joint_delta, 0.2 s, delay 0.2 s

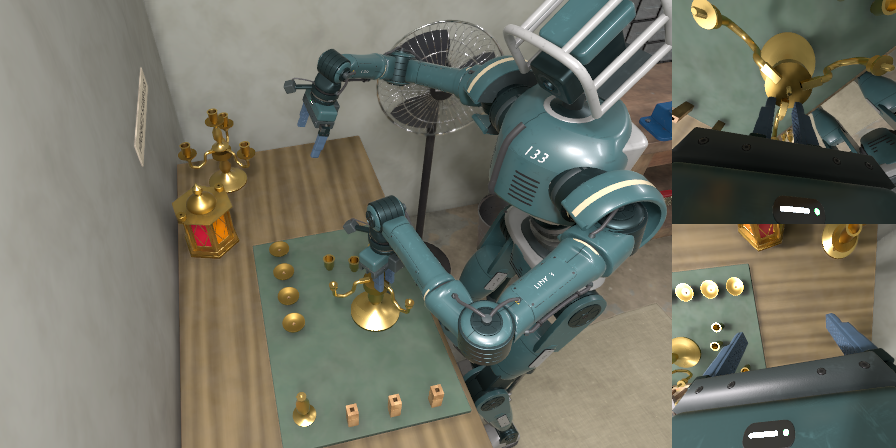R joints 68 60 -47 107 -111 103 30, 496 -338 283, 33 -8 -94, 9 -99 11, 110. L joints 78 25 -84 104 -100 95 18, 410 58 151, -2 3 -100, -87 -50 0, 24. Torso joints 448. Base. Camera 652 745 1081, -14 -69 -72, -97 23 -3

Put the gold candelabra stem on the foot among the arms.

L518506515503518516506500
